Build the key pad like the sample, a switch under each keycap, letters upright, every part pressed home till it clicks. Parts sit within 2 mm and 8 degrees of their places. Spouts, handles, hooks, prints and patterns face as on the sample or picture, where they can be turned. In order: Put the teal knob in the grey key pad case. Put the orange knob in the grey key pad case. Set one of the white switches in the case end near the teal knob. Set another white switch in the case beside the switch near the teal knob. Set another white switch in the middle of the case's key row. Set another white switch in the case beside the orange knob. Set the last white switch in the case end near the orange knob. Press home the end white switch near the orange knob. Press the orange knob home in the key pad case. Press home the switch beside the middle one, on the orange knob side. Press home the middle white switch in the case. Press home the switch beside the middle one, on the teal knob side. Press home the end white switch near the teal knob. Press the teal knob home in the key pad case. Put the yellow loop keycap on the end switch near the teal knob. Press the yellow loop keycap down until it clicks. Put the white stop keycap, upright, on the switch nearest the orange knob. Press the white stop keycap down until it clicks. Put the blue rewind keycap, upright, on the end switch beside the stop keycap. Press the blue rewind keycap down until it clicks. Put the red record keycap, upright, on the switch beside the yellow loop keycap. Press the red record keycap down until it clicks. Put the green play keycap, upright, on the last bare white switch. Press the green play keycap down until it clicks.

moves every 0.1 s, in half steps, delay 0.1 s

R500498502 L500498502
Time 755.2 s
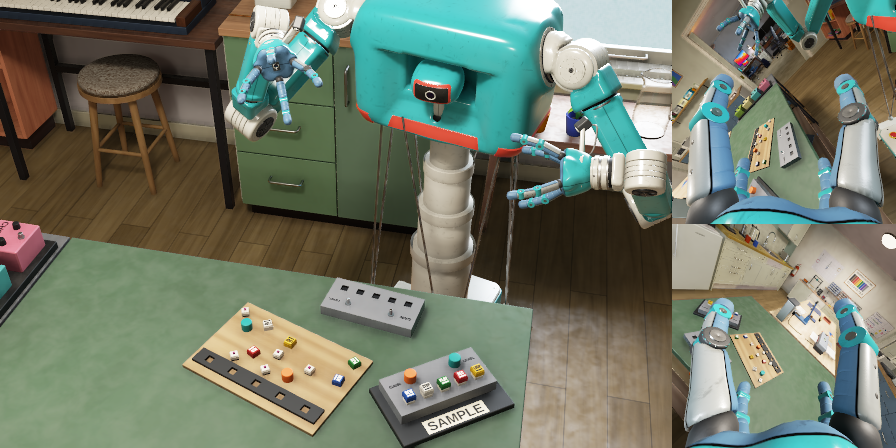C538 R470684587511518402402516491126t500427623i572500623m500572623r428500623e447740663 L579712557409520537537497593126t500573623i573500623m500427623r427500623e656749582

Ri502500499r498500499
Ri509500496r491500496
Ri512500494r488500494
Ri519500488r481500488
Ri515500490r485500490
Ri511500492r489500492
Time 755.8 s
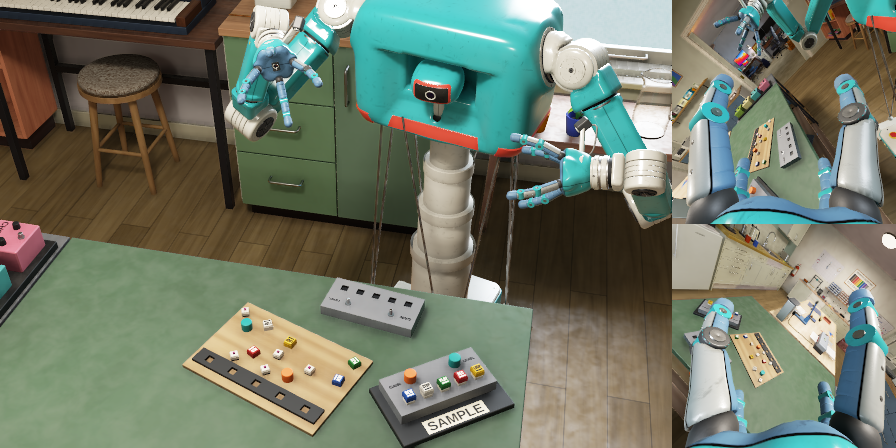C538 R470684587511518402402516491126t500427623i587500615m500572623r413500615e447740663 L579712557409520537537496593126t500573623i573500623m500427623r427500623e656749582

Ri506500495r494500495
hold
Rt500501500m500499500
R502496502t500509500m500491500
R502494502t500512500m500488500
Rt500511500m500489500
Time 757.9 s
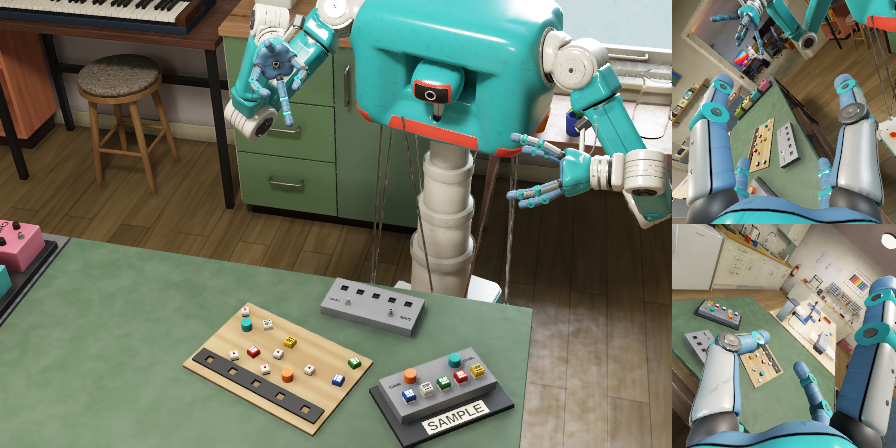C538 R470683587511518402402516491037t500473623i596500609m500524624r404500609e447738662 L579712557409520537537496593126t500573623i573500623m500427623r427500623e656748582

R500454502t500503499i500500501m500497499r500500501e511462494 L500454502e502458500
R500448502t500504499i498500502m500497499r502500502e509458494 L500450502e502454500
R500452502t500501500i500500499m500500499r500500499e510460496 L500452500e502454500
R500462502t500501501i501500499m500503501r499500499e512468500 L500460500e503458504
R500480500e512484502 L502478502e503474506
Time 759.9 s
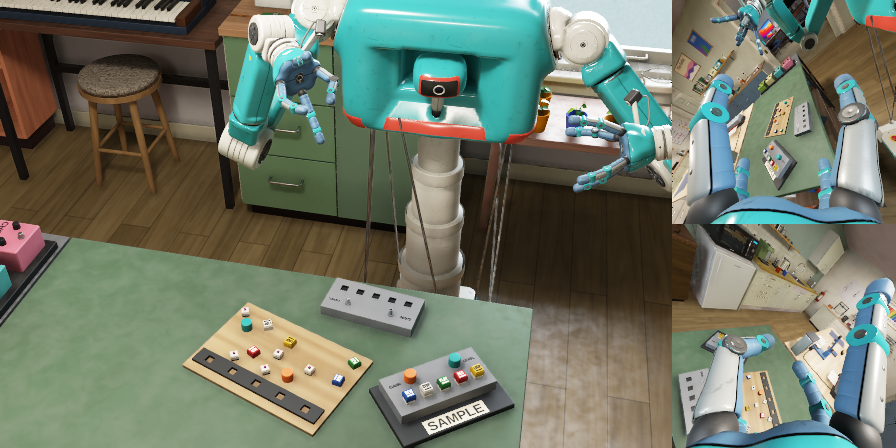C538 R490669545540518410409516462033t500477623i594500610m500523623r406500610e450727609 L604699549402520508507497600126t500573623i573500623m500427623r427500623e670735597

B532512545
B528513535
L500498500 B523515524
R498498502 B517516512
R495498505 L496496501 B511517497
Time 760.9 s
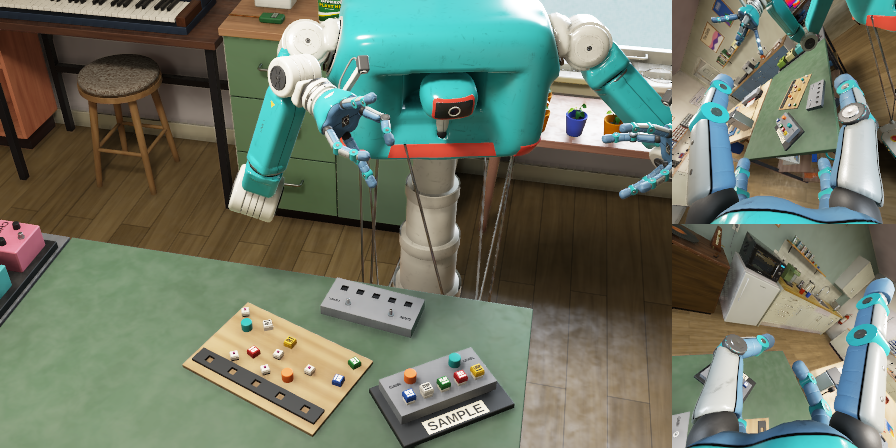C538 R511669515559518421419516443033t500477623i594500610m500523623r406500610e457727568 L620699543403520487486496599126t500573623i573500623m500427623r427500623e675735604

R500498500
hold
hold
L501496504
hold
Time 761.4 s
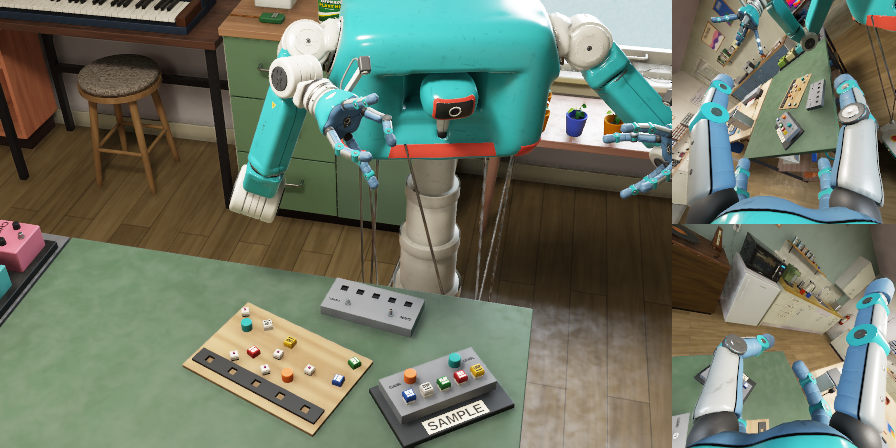C538 R512670514559518421419516443033t500477623i594500610m500523623r406500610e458727568 L621699543403520486485496599126t500573623i573500623m500427623r427500623e675735605

R500500500 B500500500
R506512497505498507500 L500498500
R512536496513494518500e478486500
R510568484523492531500e456478503 L498498498
R502604475535490541500e444470505
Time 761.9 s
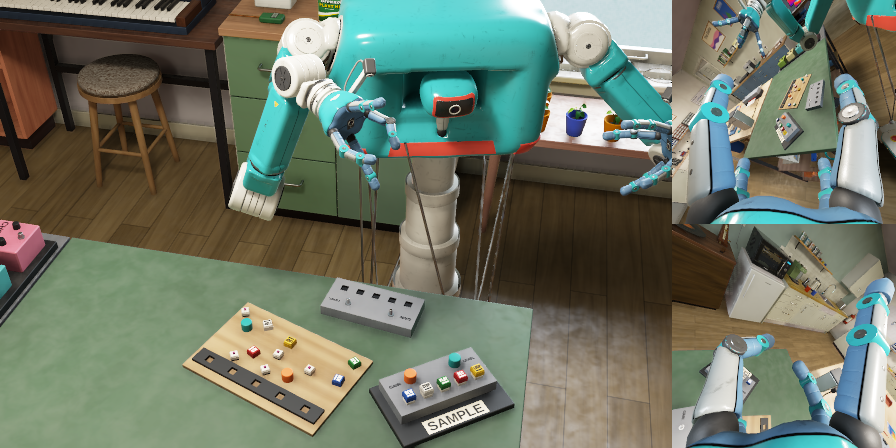C538 R513673515560525424420513442033t500477623i594500610m500523623r406500610e456726568 L621699545403520486485497599126t500573623i573500623m500427623r427500623e675735606

R485630482545490552500e434460507 L498498500
R458648491552492556500e427452512
R427654498558498558500e426446518
R396652509562504555500e427444524
R374636522563508551500e431440525
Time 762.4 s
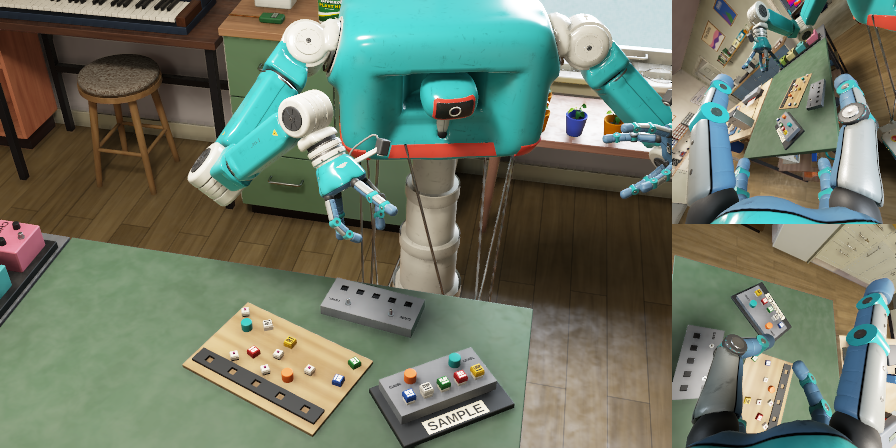C538 R505710510540577450421502439033t500477623i594500610m500523623r406500610e438715570 L621699543403520486485496599126t500573623i573500623m500427623r427500623e675735605

R366610534559512541500e441444526
R370582537552516534500e452448526 L501496504
R392556534541514526500e465460522 L503496504
R422534529527512518500e476472516
R458514519513508508500e487486510
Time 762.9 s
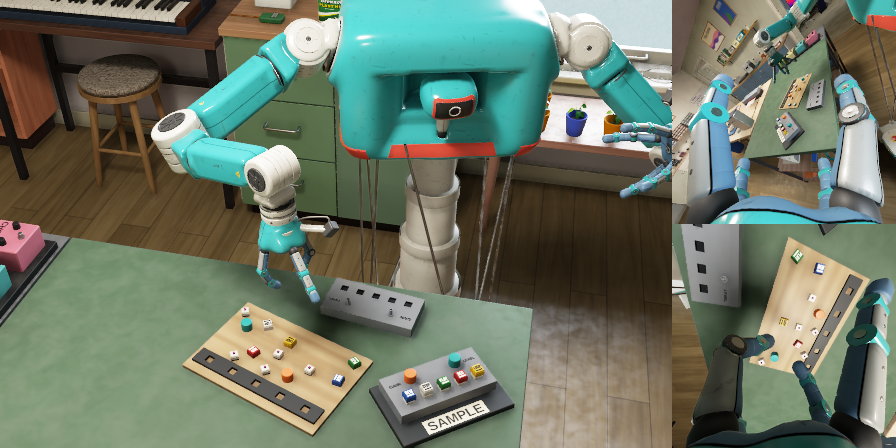C538 R470739519504600494414500449033t500477623i594500610m500523623r406500610e424701577 L621699543403520486485496599126t500573623i573500623m500427623r427500623e675735605

R485502506505502503500
R498498502
R502498500500500500500
hold
R498504502
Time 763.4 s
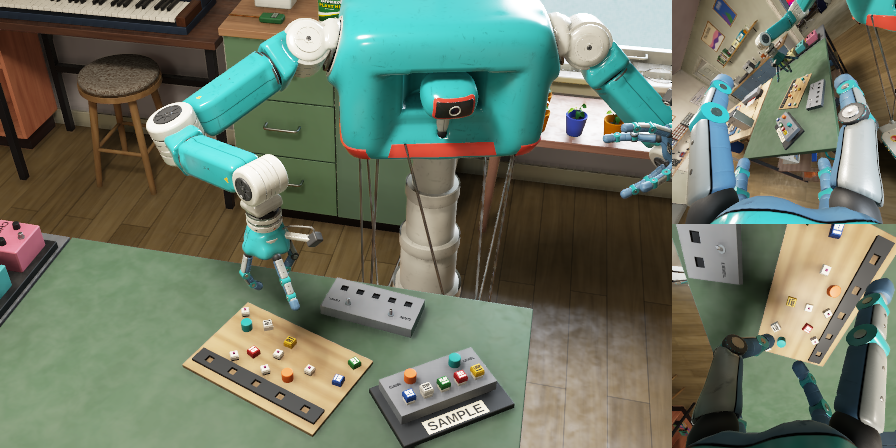C538 R465741521500600500413500451033t500477623i594500610m500523623r406500610e422699579 L621699543403520486485496599126t500573623i573500623m500427623r427500623e675735605

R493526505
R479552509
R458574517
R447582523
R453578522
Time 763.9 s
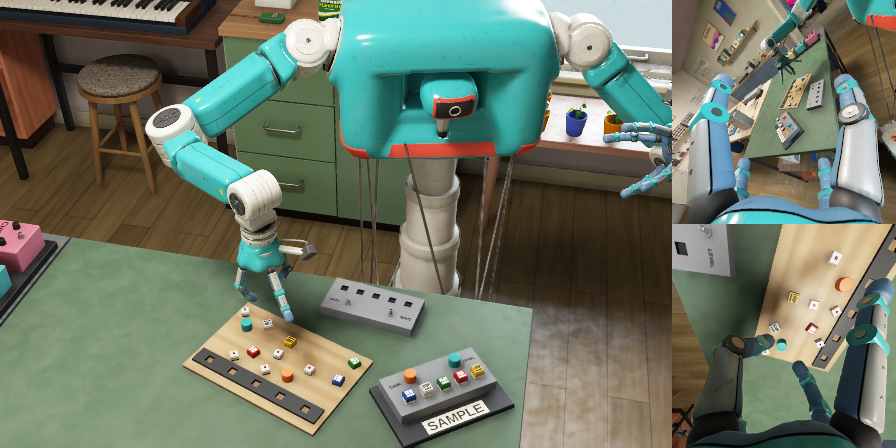C538 R460752523500600500413500452033t500477623i594500610m500523623r406500610e420703583 L621699543403520486485496599126t500573623i573500623m500427623r427500623e675735605

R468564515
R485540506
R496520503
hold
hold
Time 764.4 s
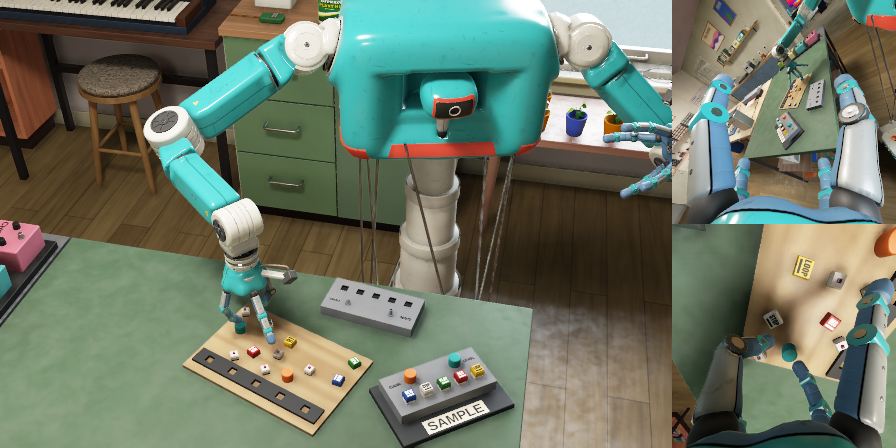C538 R453767526500600500413500451033t500477623i594500610m500523623r406500610e418708590 L621699543403520486485496599126t500573623i573500623m500427623r427500623e675735605

hold
R498498490500494500500
R496498476500486500500
R492496449500468500500
R486496423500454500500
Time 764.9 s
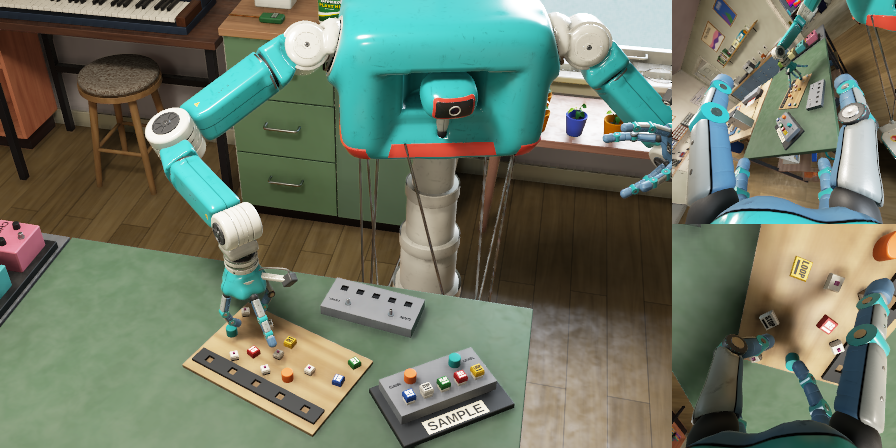C538 R452767524500600500415500447033t500477623i594500610m500523623r406500610e419708588 L621699543403520486485496599126t500573623i573500623m500427623r427500623e675735605

R484498411498446500500
R486498415498446500500
R490496439498460500500
R492496465498476500500
R496498486
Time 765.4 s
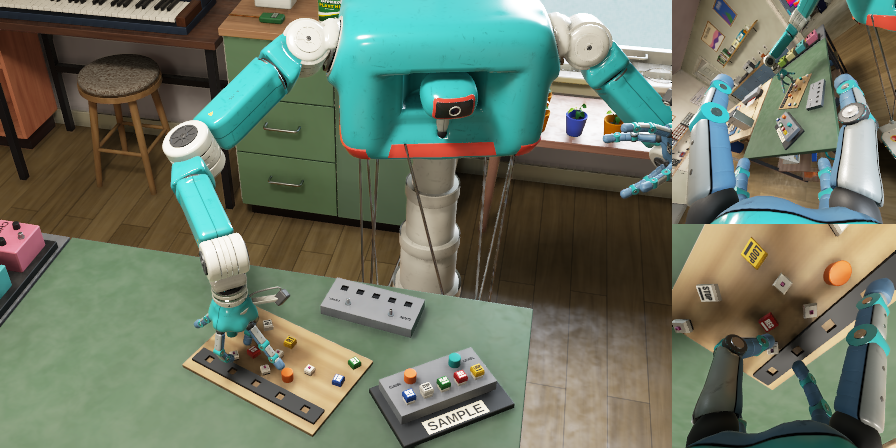C538 R449767503501600500445501417033t500477623i594500610m500523623r406500610e430707573 L621699543403520486485496599126t500573623i573500623m500427623r427500623e675735605

hold
hold
hold
R498496511500498502500
R493496521500492502500
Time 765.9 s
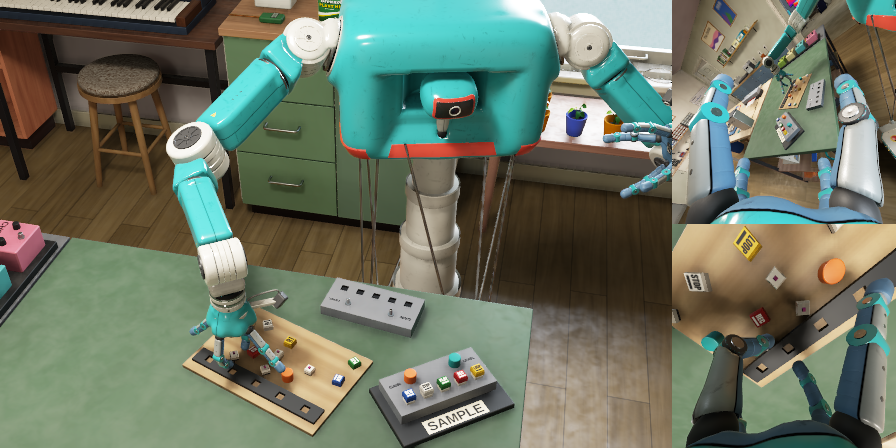C538 R449767502500600500448500414033t500477623i594500610m500523623r406500610e431706572 L621699543403520486485496599126t500573623i573500623m500427623r427500623e675735605

R489498546500484500500
R483498572500478500500e444490556
R479498584500474500500
R481498582500472500500
R487498559500480500500
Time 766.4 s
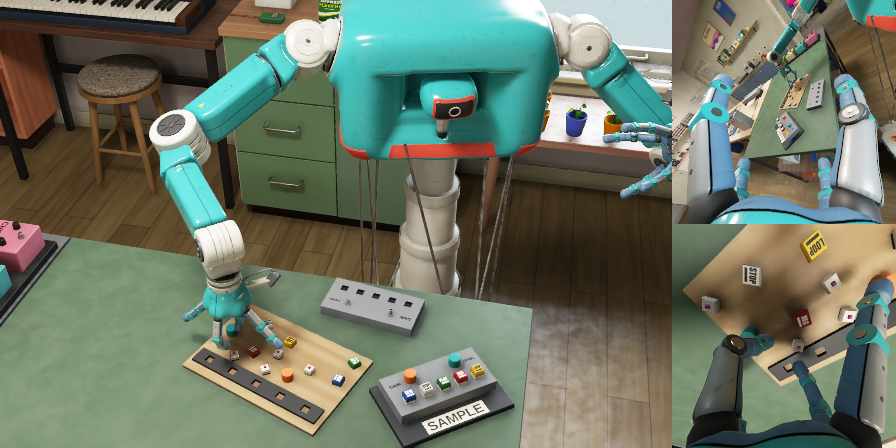C538 R445767515499600500462500407033t500477623i594500610m500523623r406500610e420705583 L621699543403520486485496599126t500573623i573500623m500427623r427500623e675736605

R492500536502488500500
R496504515
R499506504500498500500
hold
hold
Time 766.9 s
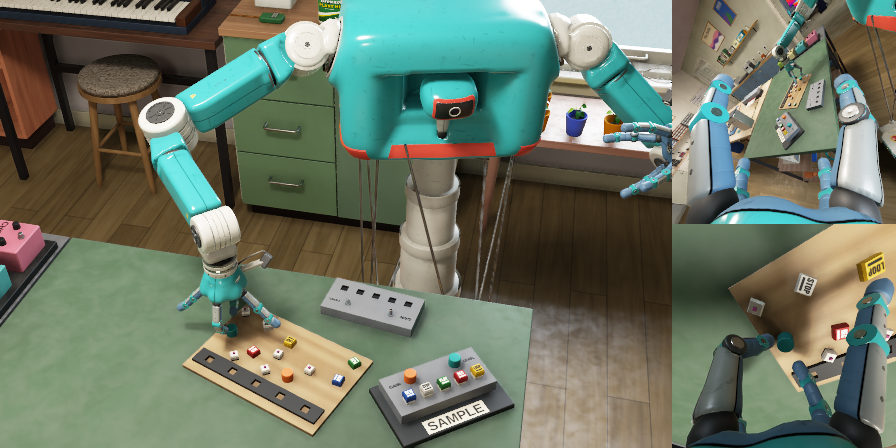C538 R443768524500600500473500404033t500477623i594500610m500523623r406500610e415703590 L621699543403520486485496599126t500573623i573500623m500427623r427500623e675735605

hold
R502500502
R502504500
R502508500
R502508500
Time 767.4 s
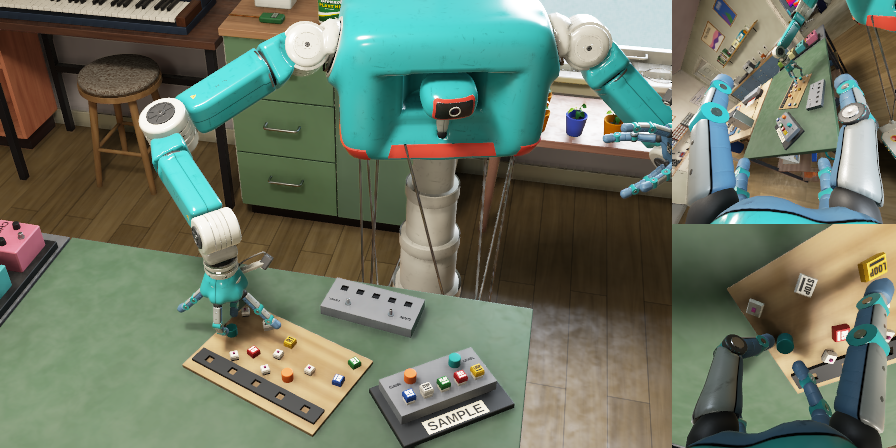C538 R443769524499600500473500404033t500477623i594500610m500523623r406500610e416704590 L621699543403520486485496599126t500573623i573500623m500427623r427500623e675735605

R502510502
R500510502
R500508502
R500508500
R500510500
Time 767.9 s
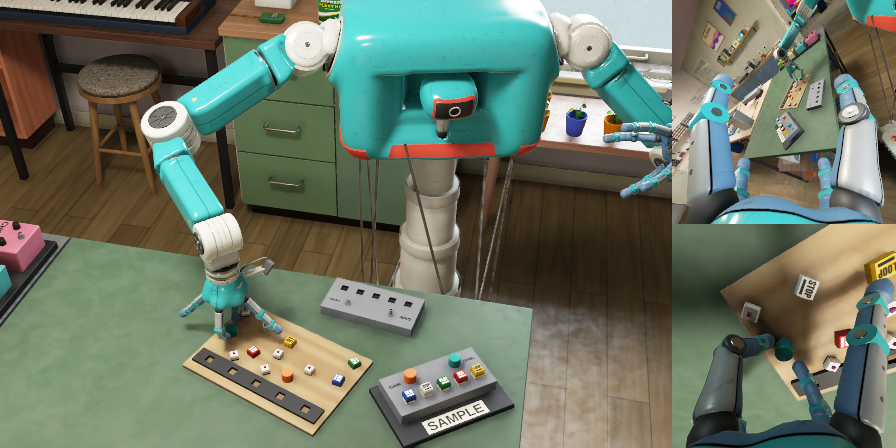C538 R444772524499600500473500404033t500477623i594500610m500523623r406500610e416705590 L621699543403520486485496599126t500573623i573500623m500427623r427500623e675735605

R500510500
R500508502
R500508502
R500498502
hold
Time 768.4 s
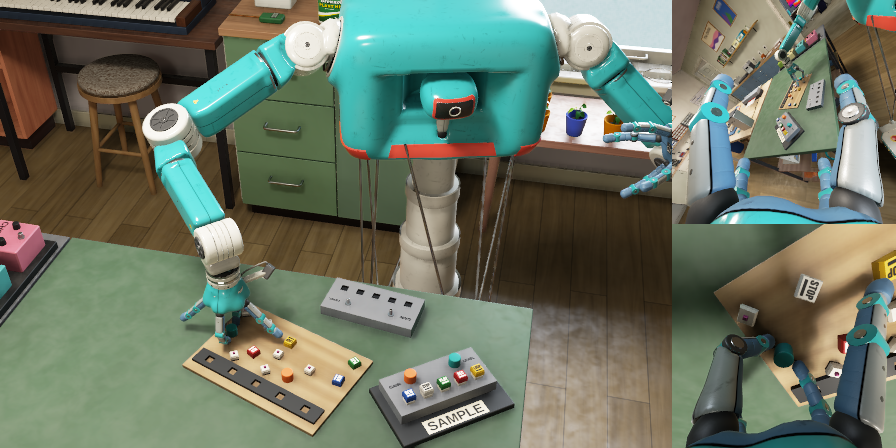C538 R444774524499600500473500404032t500477623i594500610m500523623r406500610e417707590 L621699543403520486485496599126t500573623i573500623m500427623r427500623e675735605

Rt500499500
hold
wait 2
R500494502t500504500i502500498m500496500r498500498
R500490502m500495500
R500490502t500505500m500495500
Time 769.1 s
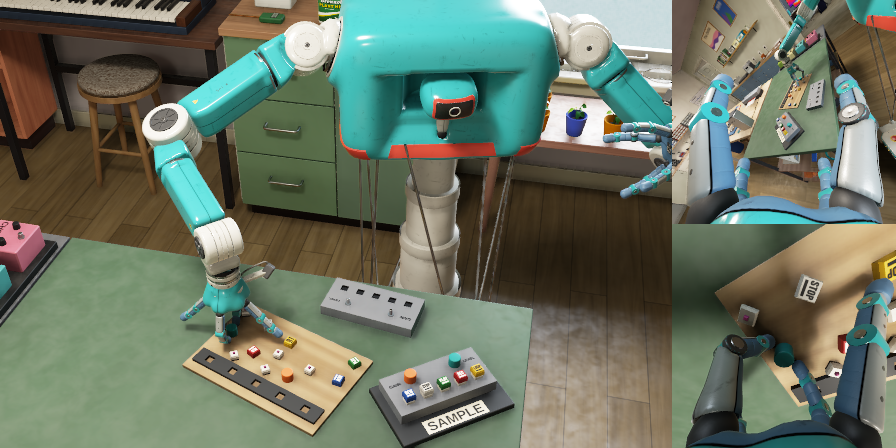C538 R444774524499600500473500404030t500479623i594500610m500522623r406500610e417706590 L621699543403520486485496599126t500573623i573500623m500427623r427500623e675735605

Rt500505500m500495500
Rt500505500m500495500
Rt500505500m500495500
Rt500501500m500499500
Rt500508495i501500499m500487493r499500499
Rt500516491i499500501m500476485r501500501
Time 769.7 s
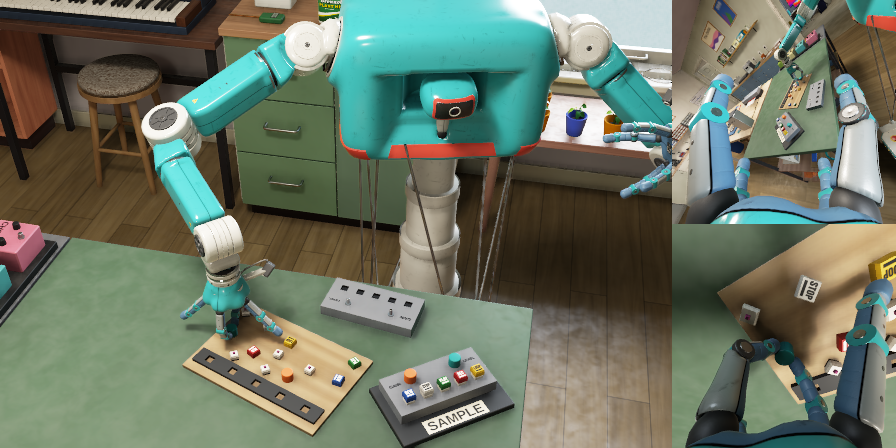C538 R444773524499600500473500404018t500485624i594500611m500517624r406500611e417706590 L621699543403520486485496599126t500573623i573500623m500427623r427500623e675735605

R500496502t500521486i496500503m500470478r504500503
R500480502i495500504m500471480r505500504
R504462501i494500504r506500504
R521444507500492500500t500519488i494500504r506500504
R545436513502480500500i495500503r505500503
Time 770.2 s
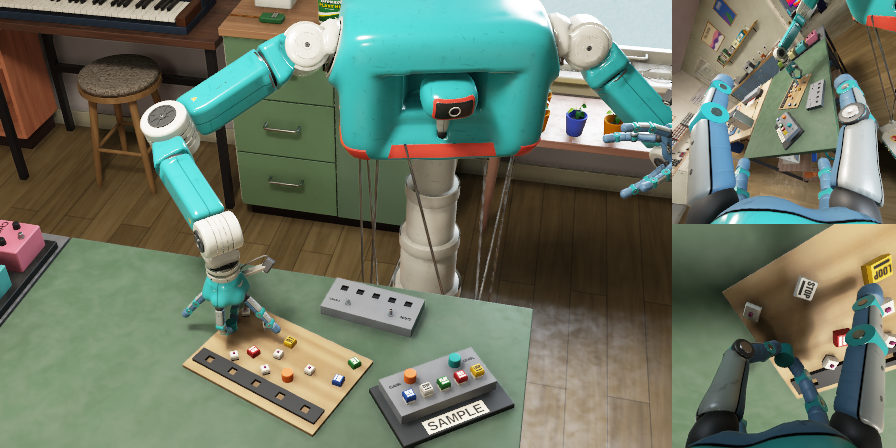C538 R444770524499600500473500404014t500487622i589500615m500514622r411500615e416704590 L621699543403520486485496599126t500573623i573500623m500427623r427500623e675735605

R576452518502468500500i494500503r506500503
R597478525500460500500i494500503r506500503
R608494527500456498500i494500503r506500503
R608498529500456498500i494500503r506500503
R610498529500456500500
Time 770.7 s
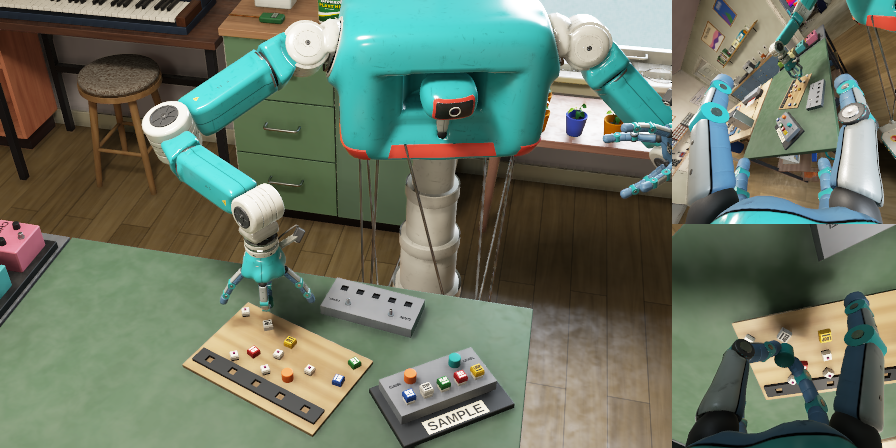C538 R467760529500600500506500400014t500487622i579500620m500514622r421500620e420705583 L621699543403520486485496599126t500573623i573500623m500427623r427500623e675735605

R610498527500456500500
R607498525502458500500
R599498525502460498500
R574502520500470498500
R542508511500482500500
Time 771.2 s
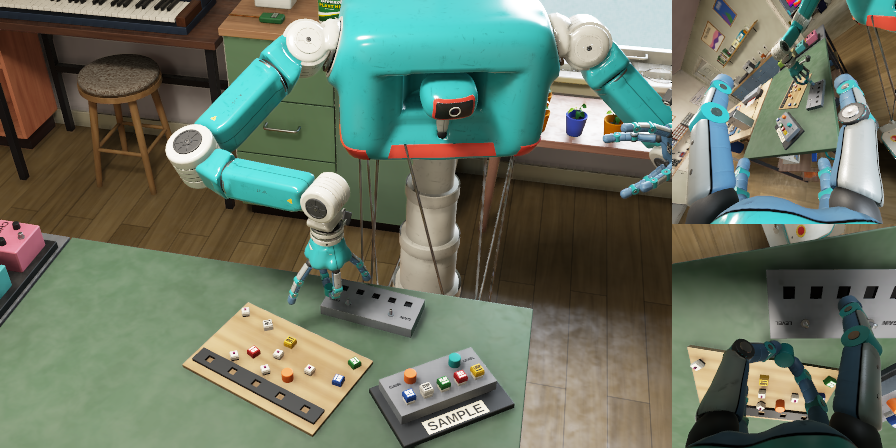C538 R495761536501600501543500410014t500487622i576500622m500514622r424500622e433711572 L621699543403520486485496599126t500573623i573500623m500427623r427500623e675735605

R519512505500492500500
R505514503
R500510502
hold
hold
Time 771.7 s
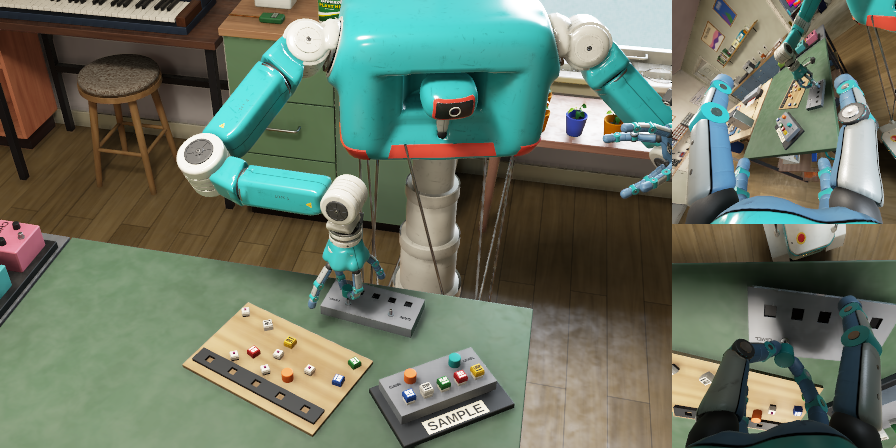C538 R499764537500600501548500412014t500487622i576500622m500514622r424500622e435713572 L621699543403520486485496599126t500573623i573500623m500427623r427500623e675735605

hold
hold
R498498502
R498502502
R500506500
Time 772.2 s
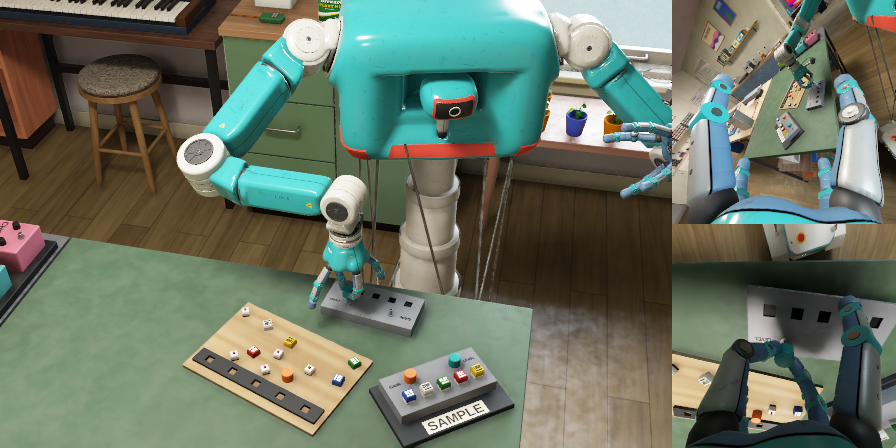C538 R499764537500600501548500412014t500487622i576500622m500514622r424500622e435713572 L621699543403520486485496599126t500573623i573500623m500427623r427500623e675735605

R500508500
R500506502
R500504502
R500506502
R500508500
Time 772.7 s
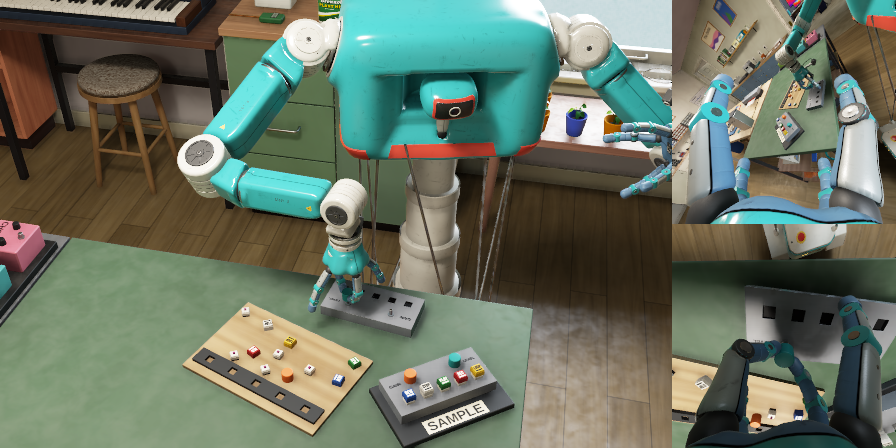C538 R499766537500600501548500412014t500487622i576500622m500514622r424500622e435714572 L621699543403520486485496599126t500573623i573500623m500427623r427500623e675735605

R500510500
R500510502
R500506502
hold
hold
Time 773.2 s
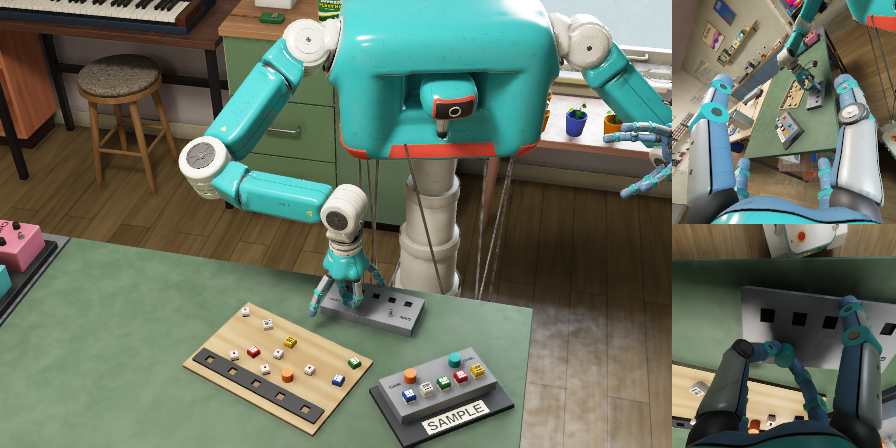C538 R499769537500600501548500412014t500487622i576500622m500514622r424500622e436715573 L621699543403520486485496599126t500573623i573500623m500427623r427500623e675735605

Rt500513493m500481489
R500500500t500503499m500495498
Rt500499500m500501500
R500496500t500498500m500502500
R500484502t500497500m500503500
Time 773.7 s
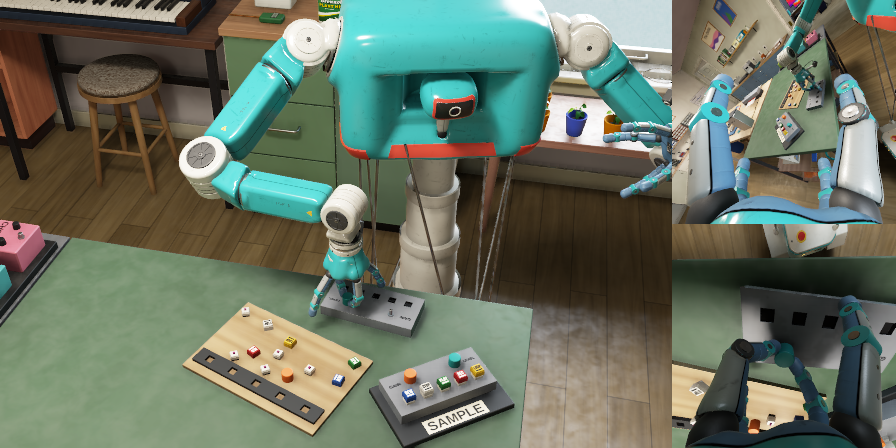C538 R499769537500600501548500412016t500485622i576500622m500515622r424500622e436715573 L621699543403520486485496599126t500573623i573500623m500427623r427500623e675735605

R498470500t500495500i503500499m500505500r497500499
R493460493t500494500i511500494m500506500r489500494
R485460480i512500493r488500493
R471474456t500497501i514500491m500503501r486500491
R457488434i511500492r489500492
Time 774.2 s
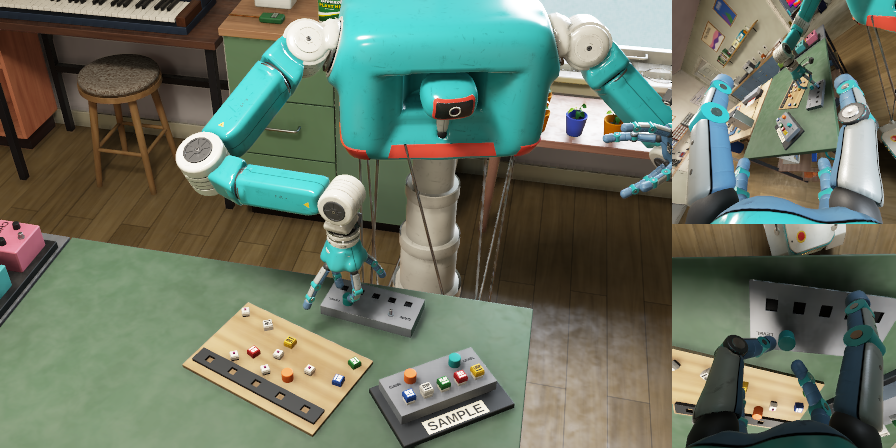C538 R497761534500600500548500412030t500478622i586500617m500522622r414500617e434710571 L621699543403520486485496599126t500573623i573500623m500427623r427500623e675735605

R447496421i508500494r492500494
R444496416498498500500
R442498416i503500497r497500497
R444498418i502500498r498500498
R444498418
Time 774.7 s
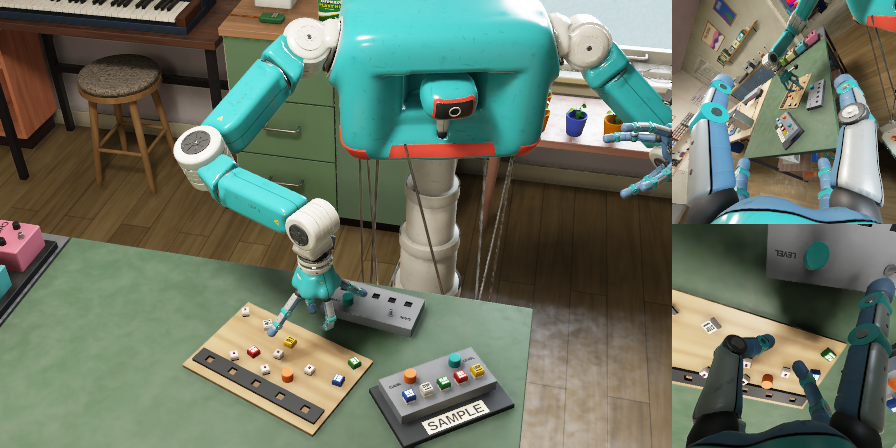C538 R484761514500600501549500413032t500477623i595500610m500523623r405500610e435706568 L621699543403520486485496599126t500573623i573500623m500427623r427500623e675735605

R446502419498500502500i503500497r497500497
R457516436i503500497r497500497
R469530456
R482528479
R493520493i502500498
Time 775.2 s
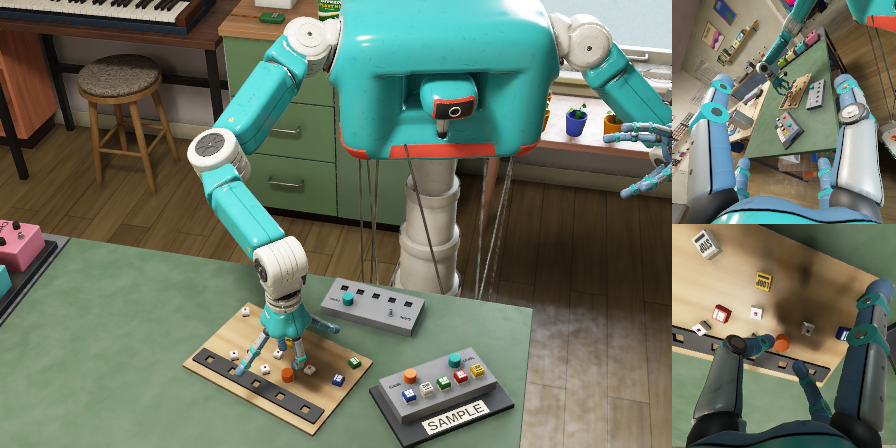C538 R471766495500600501549501413032t500477623i594500610m500523623r406500610e444705562 L621699543403520486485496599126t500573623i573500623m500427623r427500623e675735605

R500510500
hold
hold
hold
R501500504
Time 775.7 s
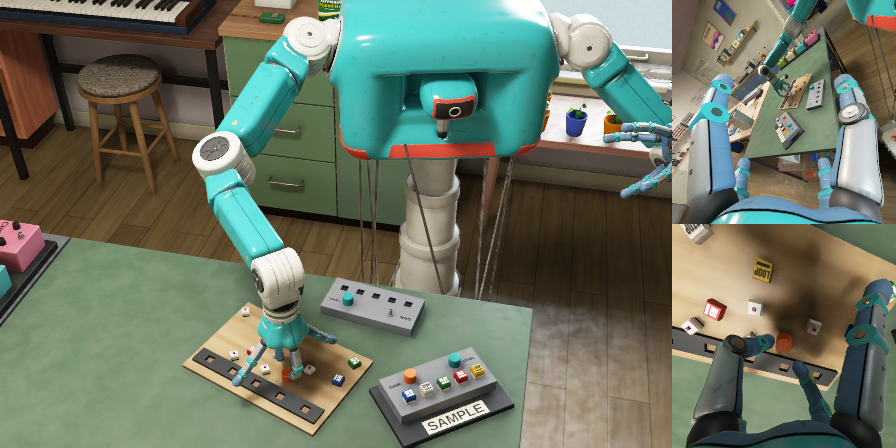C538 R471768495499600500549501413032t500477623i594500611m500523623r406500610e444706562 L621699543403520486485496599126t500573623i573500623m500427623r427500623e675735605

R501508504500500498500
R500516502
R500520502e504504499
R500522502
R500512502
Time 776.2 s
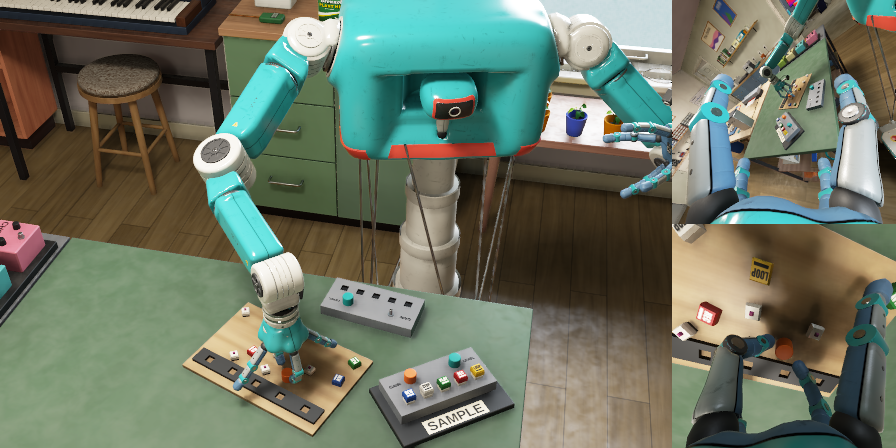C538 R471772495500600500549500413032t500477623i594500611m500523623r406500610e445707562 L621699543403520486485496599126t500573623i573500623m500427623r427500623e675735605

hold
hold
Rt500505500m500496500r498500498
Rt500506500m500495500
Rt500506500m500495500
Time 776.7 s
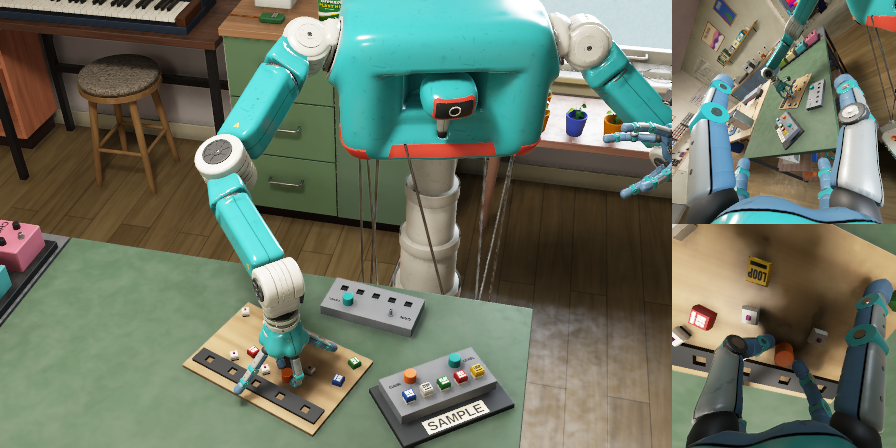C538 R471773495500600500549500413031t500478623i594500611m500522623r406500610e445708562 L621699543403520486485496599126t500573623i573500623m500427623r427500623e675735605

Rt500506500m500494500
Rt500506500m500494500
Rt500506500m500494500
Rt500505497i502500498m500492496r498500498
R500498500t500513492i499500500m500480488r501500500
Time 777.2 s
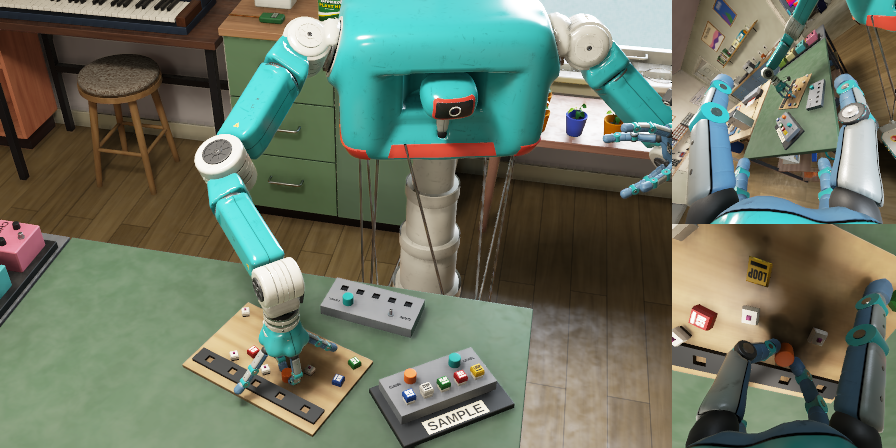C538 R471773495500600500549500413017t500486624i594500611m500517625r406500611e445708562 L621699543403520486485496599126t500573623i573500623m500427623r427500623e675735605

Rt500520486i497500502m500470478r503500502
Rt500521485i496500503m500470478r504500503
R500494502t500521486i496500503r504500503
R500480502i498500502r502500502
R503460504i499500501r501500501
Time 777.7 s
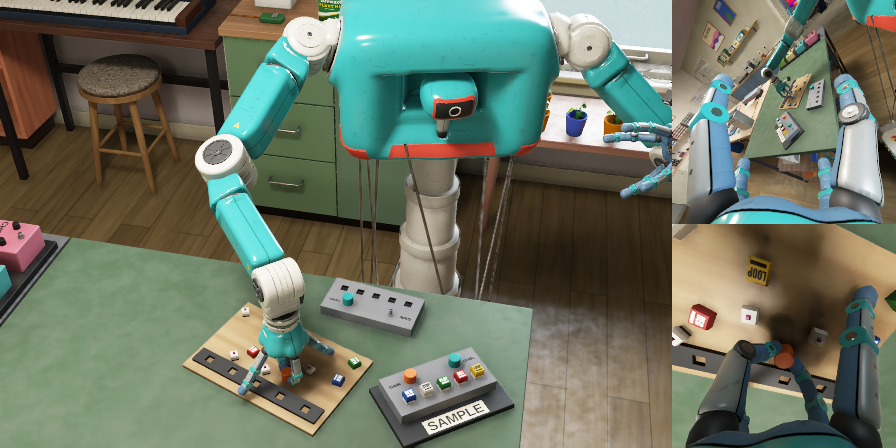C538 R471773495500600500549500413013t500488622i587500616m500514622r413500616e445708562 L621699543403520486485496599126t500573623i573500623m500427623r427500623e675735605

R521442515
R539436530
R564454546
R583480560
R594496566
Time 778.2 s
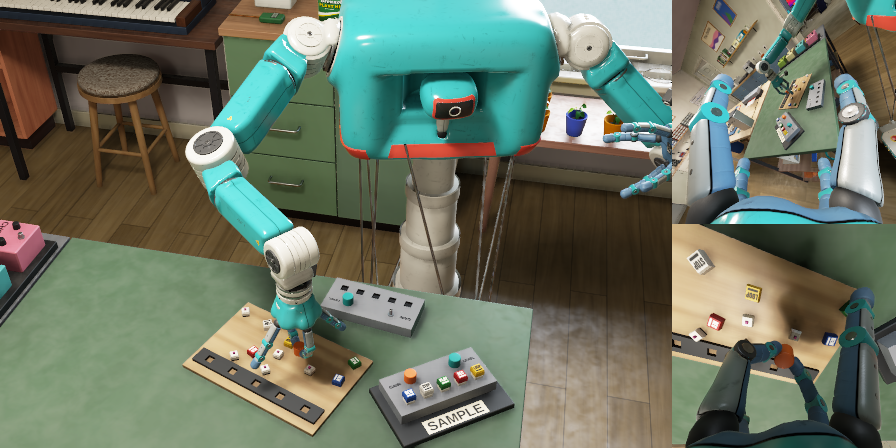C538 R479761501500600500549500413013t500488622i586500617m500514622r414500617e441704563 L621699543403520486485496599126t500573623i573500623m500427623r427500623e675735605

R596498566
R594498566
R594498566502500500500e529514489
R592498566
R587500561
